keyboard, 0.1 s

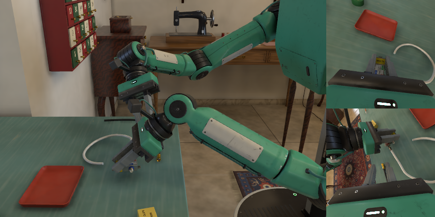R -50 346 764, 20 67 -71, -90 42 14, 26. L -111 410 642, -73 68 -6, -14 -6 99, 24. Camera 453, 0 38 92, 100 0 0

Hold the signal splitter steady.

L> d6 r6 w5 i2 e2 x24
